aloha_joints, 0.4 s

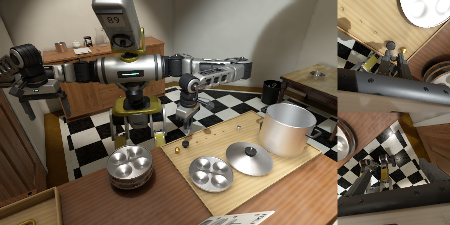R joints 111 67 -79 117 -68 112 -124, 340 -280 258, 0 0 -100, 0 -100 0, 110. L joints 99 63 -92 130 97 -92 113, 330 221 126, 0 1 -100, 71 -70 -1, 17. Torso joints 345. Base. Camera 968 60 638, -83 11 -55, 14 99 -2
[1.729, 1.096, -1.604, 2.274, 1.696, -1.613, 1.971, 0.15, 1.936, 1.162, -1.381, 2.043, -1.181, 1.959, -2.169, 1.00, 0.345, 0.000, 0.000, 0.000]

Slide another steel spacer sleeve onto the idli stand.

[1.769, 0.736, -1.567, 2.052, 1.764, -1.625, 2.112, 0.00, 1.935, 1.164, -1.381, 2.044, -1.181, 1.958, -2.170, 1.00, 0.345, 0.000, 0.000, 0.000]
